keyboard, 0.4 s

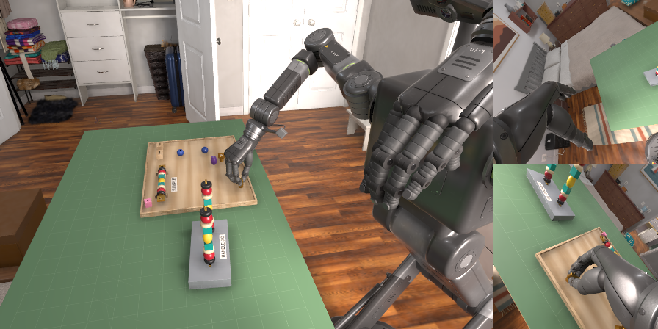R -21 607 939, 0 100 0, -80 0 -60, 1, tips 15 39 124, 24 55 125, 7 55 125, -10 40 63, -21 39 57. L 181 204 328, 0 100 0, 90 0 43, 96, tips 15 12 123, 21 -106 124, 4 -106 125, -13 -107 122, -28 -104 102. Base. Camera 643, 0 51 86, 100 0 0

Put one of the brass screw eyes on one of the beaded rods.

R> a6 r37 s10 q3 x1 index 0 -2 -1 ring 0 0 -4 little 0 0 -3
